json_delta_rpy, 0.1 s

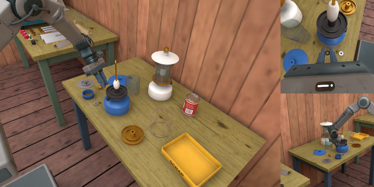R 624 97 96, 17 -51 -84, -94 -34 1, 15. Base. Camera 257 -586 661, 52 58 -63, 77 -64 5

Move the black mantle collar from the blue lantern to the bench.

{"arm": {"position": {"x": -0.5, "y": 2.1, "z": -18.3}, "grip": 0.10}}
